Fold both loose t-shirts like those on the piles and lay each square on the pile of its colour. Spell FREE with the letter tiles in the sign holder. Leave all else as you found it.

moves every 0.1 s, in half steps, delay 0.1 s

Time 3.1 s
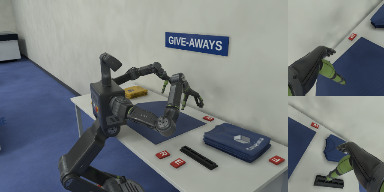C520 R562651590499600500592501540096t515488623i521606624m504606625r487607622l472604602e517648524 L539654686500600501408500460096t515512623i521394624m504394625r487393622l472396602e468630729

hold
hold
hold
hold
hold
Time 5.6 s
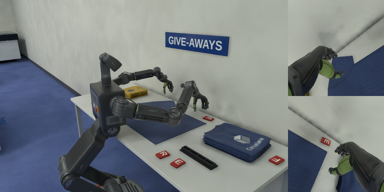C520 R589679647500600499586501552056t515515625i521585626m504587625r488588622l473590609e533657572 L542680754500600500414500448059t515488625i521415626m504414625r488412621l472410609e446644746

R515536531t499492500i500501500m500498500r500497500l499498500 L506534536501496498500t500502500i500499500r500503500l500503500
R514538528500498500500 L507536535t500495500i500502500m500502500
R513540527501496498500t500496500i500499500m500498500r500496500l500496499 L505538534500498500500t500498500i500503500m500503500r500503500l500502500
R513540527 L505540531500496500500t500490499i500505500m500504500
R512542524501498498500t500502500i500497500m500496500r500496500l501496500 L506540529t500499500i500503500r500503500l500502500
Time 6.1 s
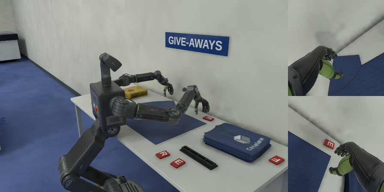C520 R593690656500600500584500555055t515512625i521582626m504583625r488583622l472586609e532660580 L544690765499600500416500446057t515488625i521416626m504416625r488416621l472414609e448648745

R511542523500498500500t501508499i500497499m500498499l500498500 L505542526501498498500t500493499i500504499m500503499l500502500
R509544519500498500500t500504500i500496500m500496500r500496500l500496500 L505544524501496498500t500501500i500500499m500501500r500503500l500503500
R508544516501498498500t500510499i500494500m500497500 L506544519t500502500i500501500m500501500
R506542512501498498500t500499500i500499500 L507542515500498500500
R504526505500498500500 L504524508
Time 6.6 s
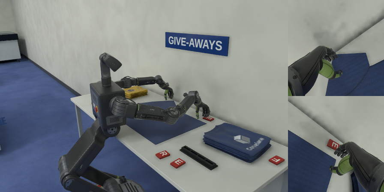C520 R596702662500600500583500556043t515519624i521576626m504578625r488578622l472580609e531663587 L546702772500600500418500443049t515484624i521420625m504420625r488420622l472418609e451653742

L499506502
L497496498
hold
hold
hold
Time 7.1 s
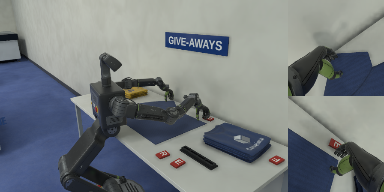C520 R597706663500600500582500557045t515517624i521577625m504577625r488577622l472579609e530663589 L547706774500600500418500443050t515486624i521421625m504420625r488420622l472418609e452654741

R500496497 L499496494
R498494496 L499494494
hold
hold
hold
R502506497 L500504497
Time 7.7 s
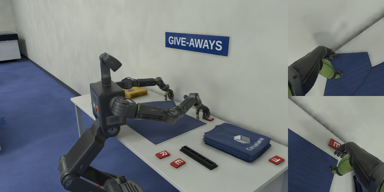C520 R597705663500600500582500557045t515517624i521577625m504577625r488577622l472579609e530663589 L547706773500600500418500443050t515486624i521421625m504420625r488420622l472418609e452654741

R504514498 L502512497
R507518498 L504516498
R507516498 L504516498
R506516499 L504516498
R506514499 L502514497
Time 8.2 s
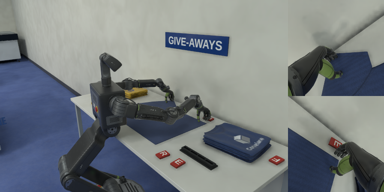C520 R599709663500600500582500557045t515517624i521577625m504577625r488577622l472579609e530664590 L548709773500600500418500443050t515486624i521421625m504420625r488420622l472418609e454656740

R504508498 L501508498
hold
hold
R498504499 L497506498i500499500
R498508499 L497510498t500499500i501498500
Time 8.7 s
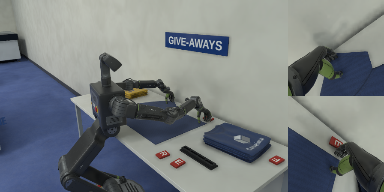C520 R600711663500600500582500557045t515517624i521577625m504577625r488577622l472579609e529664592 L548711773500600500418500443050t515486624i521422625m504421625r488420622l472418609e455657739

L497512498
hold
Lm499499501
hold
Lt501498500
Li500498500m500498501
Rt499499501
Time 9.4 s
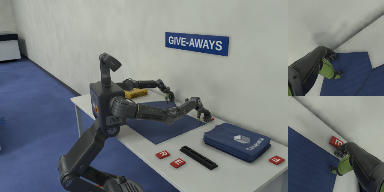C520 R600712663500600500582500557045t515517625i521577625m504577625r488577622l472579609e529665592 L549711773501600500418501443051t514486624i521421625m504421625r488420622l472418609e455657739

hold
R500500500 Li500498501
hold
R498500499 Lt501497500
Lm500497501
R498502499t500500499 Lt502497500
R500506500
hold
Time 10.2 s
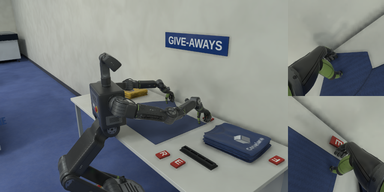C520 R600713663500600500582500557045t515517624i521577625m504577625r488577622l472579609e529664592 L549711773501600501418501443050t515486624i521421626m504421625r488420622l472418609e455657739

Lm501497501
R498504499 Li500498500
hold
Li500498499
L497508498t501499500m500498501
Rt501500501 L497502498
Rt501503500i500498500m500499500r500494500l500494500 L497500498t500495500i500502500m500501500r500505500l500505500
R498504496t501512499i500494500m500497500 L495500496t501486498i500507500m500504499
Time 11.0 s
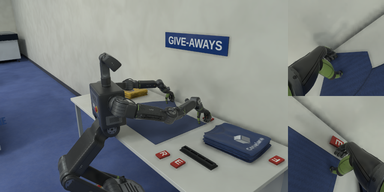C520 R600713663500600499582500557046t514516624i521577625m504577625r488577622l472579609e529664593 L548711773500600500418501443050t515485624i521419625m504420625r488420622l472418609e455657739

R496504495t501506500i500497500m500499500 L494500495t502473494i500515499m500508499r500505500l500504500
R495504494t502520496i500490498m500494499r500497500l500498500 L492500494t503463486i499522495m500513497r500504500l500504500
Rt500501500i500499500m500499500r500497500l500497500 L494500495t503470488i499519495m500513497r500506500l500506500
R495502496t501510498i500494499m500496499r500496500l500496500 L494498495t501489497i500510498m500509499r500508500l500508500
R494502495t502519494i500488497m500493498r500496500l500496500 L495496494t500499501i500505499m500504500r500505500l500505500
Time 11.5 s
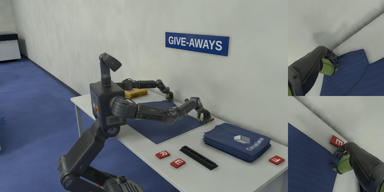C520 R599713663500600499582501557026t516529623i521568624m504572625r488570622l472572609e529665591 L547711773500600500418500443000t518451615i520439622m505433623r488428622l472426610e453657740

R495502494t503528489i500483495m500490497 L494496495t499509505i500500501m500498502r500501500l500501500
R495500494t503528488i499484495m500490498r500497500l500497500 L494496495t498519507i500496502m500496502
Rt501514494i499490497r500496500l500495500 L494498495t498522507i501494502m499496502r500498500
R496498495t502511496i499488497m500496500r500495500l500495500 L494498495t498513504i501496502m499499502r500501500l500501500
R496498495t501506498i500489497r500495500l500495500 L495498494t499505501
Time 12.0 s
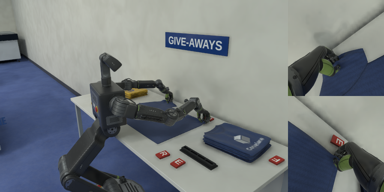C520 R598713662500600500582500557000t516548618i520560623m504561622r488564622l472566609e529666589 L546711772500600500418500443018t516467623i521436625m504434624r488432622l472430610e451657741

R496500495t501505499i500489498m500498501r500496500l500496500 L495500494t500495499i500501500r500506500l500506500
R495500494t501503500i500491498r500496500l500496500 Lt501484496i499507498m500504498r500506500
Rt501505498i500490497m500498500 L494500495t503473490i499514495m501507497
R494500495t500504499i500491497m500498500r500497500l501497500 L492500494t505466483i499519493m501510496
R494500495t501510496i499487496m500497499 L494498495t504471483i500517493m501509497r500501500l500502500
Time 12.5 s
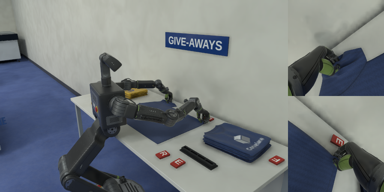C520 R597713661500600500582500557000t517546620i521559625m504559623r488557622l472559609e529666588 L545711771500600500418500443002t516456620i520441623m504437624r488438622l472436610e450657742

Rt501511495m500497499 L495496494i500518492m500507497r500502500
R496502495t503522488i499480492m500493498r500499500l500499500 L495498494t505474484i499521492m500507498r500503500l500503500
R495502494t503523487i499479491r500499500 L495498494t504475484i497521491m500508497l500503500
R494502495t504528483i498476489m500492497r500498500l500499500 L495498494t504475484i495521491m500509497r500503500
R494502495t504529481i497475488m501492496l500498500 L495498494t504474483i495522490m500509496r500503500l501503500
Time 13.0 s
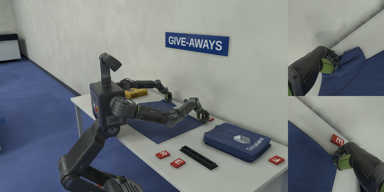C520 R597713661500600500582500557000t517547620i523558625m504555623r488555622l473557609e529667586 L544711770500600500418500443000t517449618i525441624m504442623r488442622l472440610e449657743

Rt504529481i498474488m501491496r500498500 L495498496m501509497
Rt505529481i498473488l500498500 Li501524490
R498502496
Rt505530481r500499500 Lt506474483i499524489m501510496r500501500l500501500
Ri497473487m501490495l500499500 Lt504473482m500511495
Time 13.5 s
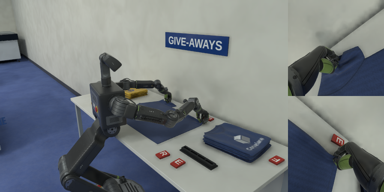C520 R596713660500600500582500557000t517548620i522559626m504555624r488553622l472554609e529667586 L543711770500600500418500443000t517448618i525442625m505442624r488445622l473443610e448657743

Rt504531480i497472487r500499500 Lt505473482i496524489r500501500l500501500
Rr500499500l500499500 Ll500501500
Lr500501500
Rm500489495r500499500l500499500 Li498525488m501511495l500501500
hold
Ri497471486 Lt506473481
Rt504532479
R498498496500500500500 L498490496r500501500
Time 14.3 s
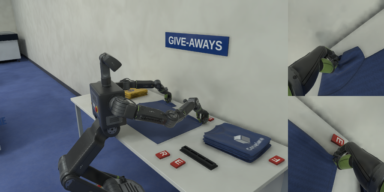C520 R596713660500600500582500557000t517548620i522558626m505555624r488551622l472552609e529667586 L543711770500600500418500443000t515448619i523441625m503443624r488446621l473445610e448657743

R498490496501500498500 L494472495501500498500
R496482495r500499500 L489456495502498497500
R495476494502500497500 L489450492502500497500t506472481
R493474492 L485454489502500497500
R494478491502500497500l500499500 L484458488i496525488
